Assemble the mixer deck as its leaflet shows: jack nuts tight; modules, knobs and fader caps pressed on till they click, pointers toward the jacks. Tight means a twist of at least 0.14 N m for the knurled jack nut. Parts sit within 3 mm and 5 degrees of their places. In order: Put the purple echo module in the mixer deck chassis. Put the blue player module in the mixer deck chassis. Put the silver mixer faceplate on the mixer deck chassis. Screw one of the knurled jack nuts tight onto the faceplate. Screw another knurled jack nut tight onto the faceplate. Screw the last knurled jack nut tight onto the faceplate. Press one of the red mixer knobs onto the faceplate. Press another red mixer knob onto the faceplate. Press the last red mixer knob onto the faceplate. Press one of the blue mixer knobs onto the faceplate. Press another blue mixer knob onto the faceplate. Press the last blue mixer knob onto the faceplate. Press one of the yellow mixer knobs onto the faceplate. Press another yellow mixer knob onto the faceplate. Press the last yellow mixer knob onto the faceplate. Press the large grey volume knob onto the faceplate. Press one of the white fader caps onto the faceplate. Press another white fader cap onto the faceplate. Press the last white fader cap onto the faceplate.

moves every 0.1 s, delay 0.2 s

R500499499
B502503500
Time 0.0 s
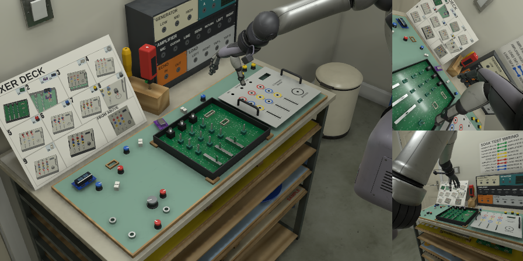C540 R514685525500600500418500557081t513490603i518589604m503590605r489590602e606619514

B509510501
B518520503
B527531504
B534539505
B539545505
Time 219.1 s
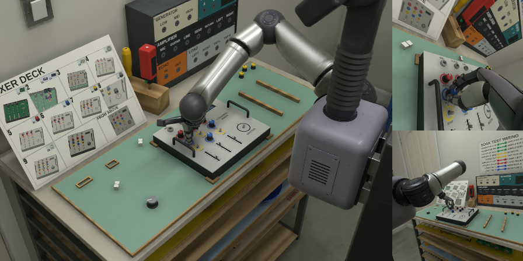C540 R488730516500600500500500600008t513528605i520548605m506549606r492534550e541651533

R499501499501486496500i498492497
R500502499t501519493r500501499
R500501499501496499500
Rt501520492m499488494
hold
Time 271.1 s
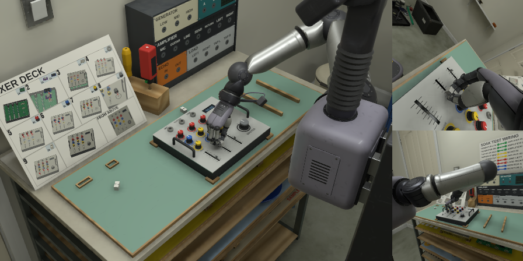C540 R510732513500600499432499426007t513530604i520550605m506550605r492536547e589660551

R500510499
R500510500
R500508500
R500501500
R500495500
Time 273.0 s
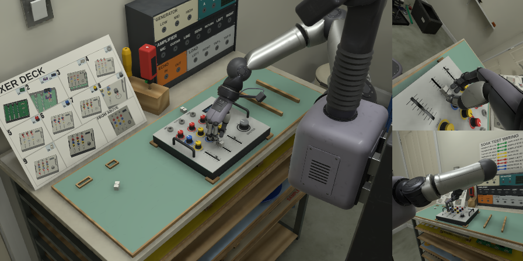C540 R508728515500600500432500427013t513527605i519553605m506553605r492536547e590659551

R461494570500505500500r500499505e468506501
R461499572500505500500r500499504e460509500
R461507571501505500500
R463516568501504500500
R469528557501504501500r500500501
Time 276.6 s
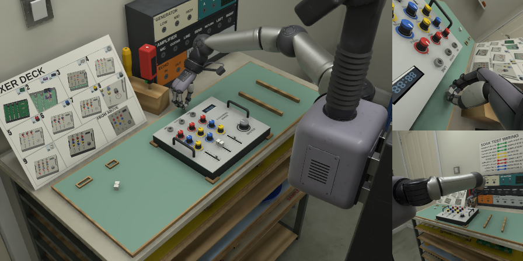C540 R483736564500600500424500435007t513529604i520548605m505548605r492534549e561671548

R552476439500497500500
R555487435500497500500
R556496432r500501499
R555502433499497500500
R550509438
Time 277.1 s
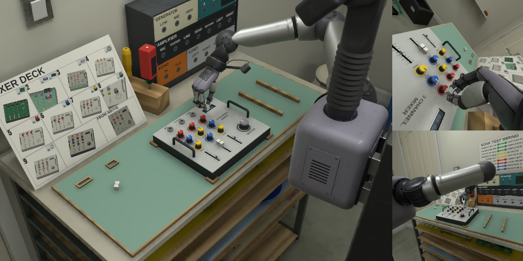C540 R502722542500600501426500433007t513529604i520548605m505548605r492535547e586661551

R543513448499497499500
R530515463
R517514478
R507510489
hold
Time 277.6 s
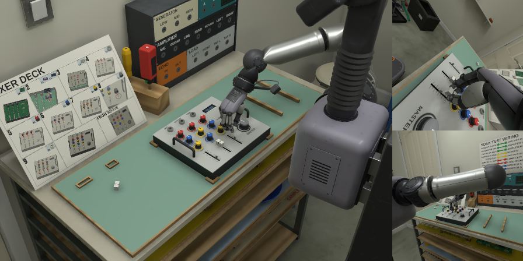C540 R520726521500600501428500431007t513529604i520548605m505548605r492535547e605666549

R501502498
hold
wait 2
R499502499499498501500
R498504499499497502500
R498505499t503517494r500501500
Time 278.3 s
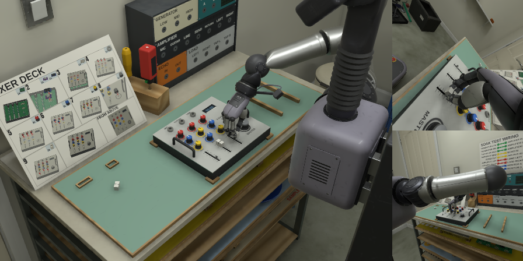C540 R521729519500600500428500431007t513529604i520548605m505548605r492535547e606667548

R499506500500498501500
R499506499
R500505499
R500504499
hold
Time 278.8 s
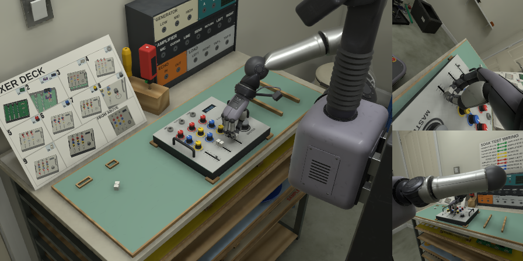C540 R521731519499600499430498428007t513528604i520548605m505548605r492536547e605667549

hold
hold
hold
R499500499500499500500
R500501499500498500500
R500504499
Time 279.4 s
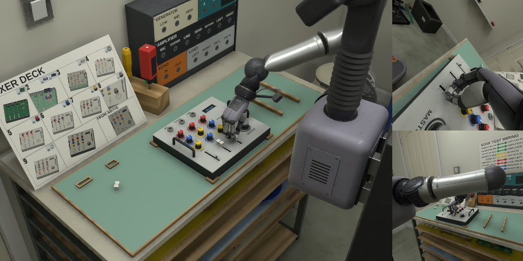C540 R521732519499600499430499428007t514528604i520548605m505548605r492536547e605667549

R500507499
R500510499
R500511499
hold
Rm499493497
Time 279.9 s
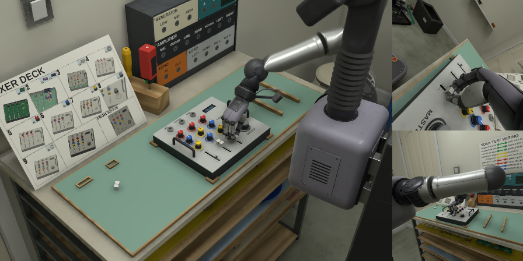C540 R521733519498600499432498427007t513528605i520547605m505547605r492536547e605667549

R500502500t501518494
R500496500
R499495500
hold
hold
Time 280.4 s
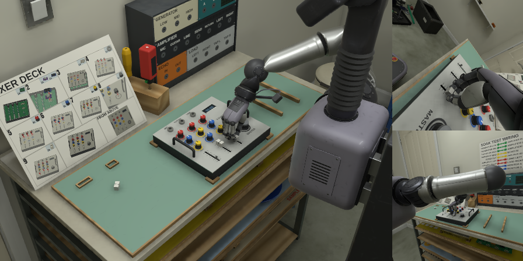C540 R521732519499600499432498427007t513528605i520547605m505547605r492536547e605667549

hold
R499499499t501513496i498494498m500493497
Rt500505499i499498499m500498499
R499492499t500499500i500501500m500501500
R499484500t500498500i501502500m500502500
R500472500t500497500i501503500m500503500
R501466499t500497500i500504500m500505500
R501467498t500491499i500511500m500511500r500499504
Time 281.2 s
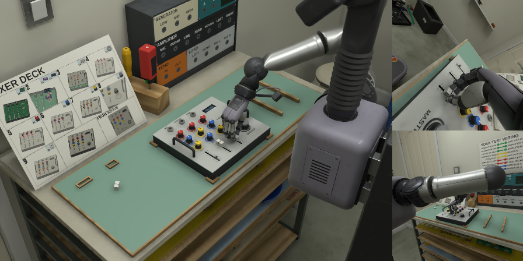C540 R520730519498600499432498427011t513526605i520549605m505549605r492536547e605667549

R500473498t500493499m500510500r500497505
R500483499r500498506
Ri499503500r500499505
hold
Rr500500502
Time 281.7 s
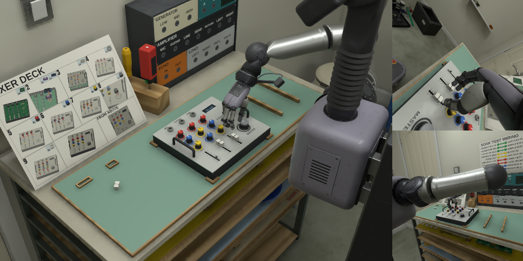C540 R521719519499600499432498427030t513518604i521560605m505560605r492534552e608666548

hold
R499500499
B501503500
B502512500
B504526500
B507539500
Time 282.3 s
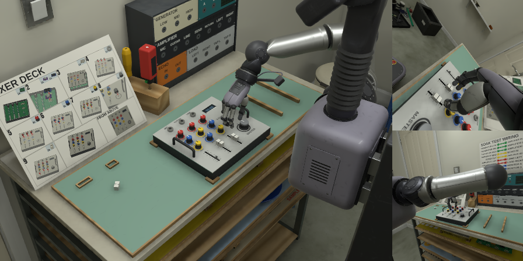C540 R520718519498600499432498427031t513517604i520561605m505561605r492534555e607665548

B509550500
B510557500
B511562500
B511564500
B511563500
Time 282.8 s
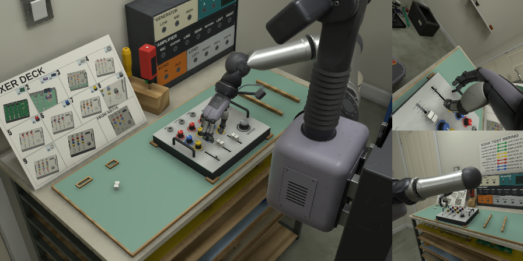C540 R506718503499600499432498427031t513517604i520561605m505561605r492534555e593665532

B510558500
B509549500
B507538500
B505526500
B502513500
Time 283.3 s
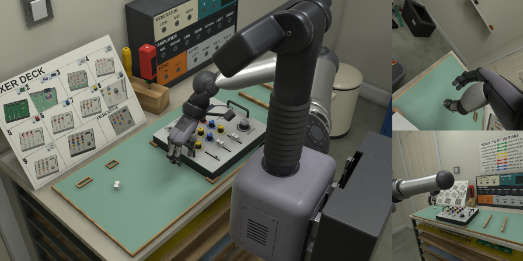C540 R483718479499600499432499427031t513517604i520561605m505561605r492534555e572665509

hold
hold
hold
hold
hold
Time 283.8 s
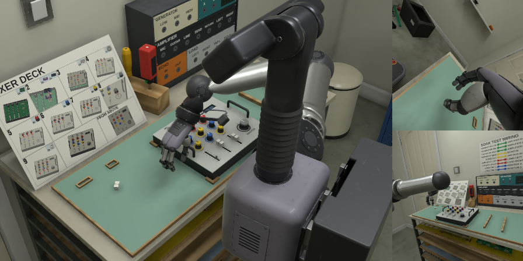C540 R480718476499600499432498427031t513517604i520561605m505561605r492534555e567665504

R491500499501505499500
R481500501501511498500
R463500502501521498500
R446500503501530499500
R433501504501538500500
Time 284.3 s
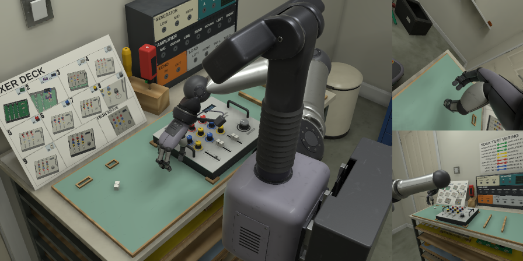C540 R477718476500600500427500432031t513517604i520561605m505561605r492534555e565664505

R428502504500541501500e432458494
R437507503500538501500e435464489
R449512501500531501500
R460516501500526501500
R466519501500524501500
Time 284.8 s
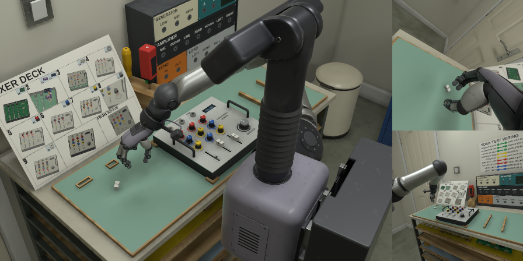C540 R452720478502600500403502476031t513517604i520561605m505561605r492534555e542649504

R471528501500524501500
R475537501501523502500
R483536500501517502500
R491529499
R497517499
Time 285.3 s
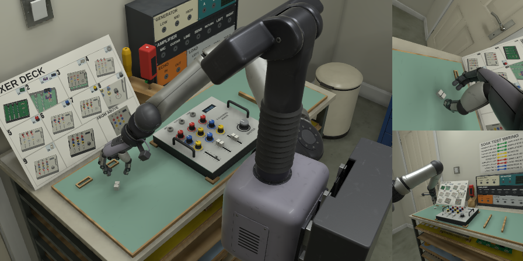C540 R439731478501600500400501509031t513517604i520561605m505561605r492534555e523646500

R500508499500501500500
R500502499
hold
hold
hold
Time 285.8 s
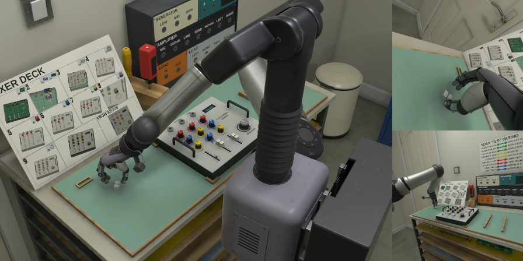C540 R438737478500600500401500514031t513517604i520561605m505561605r492534555e518652500

hold
R501506500500499500500t500503500i500496500m500495500
R502512500500498500500t500504500
R502514500t500504500i500496500m501495499
R501511499t500503500i500496500m501494499
Rt500503500i500496500m500495500
Rt500503500i500496500m500496500
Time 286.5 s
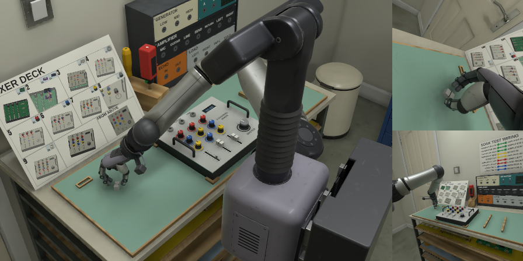C540 R438739479501600500401501513025t513520604i520558605m505557605r492534555e518653501

Rt500503500i500495500m500496500
Rt499503500i500495500m500495500
Rt499503500i500495500
Rt500504500i500495500m500495500
Rt500499500i500495500m500499500
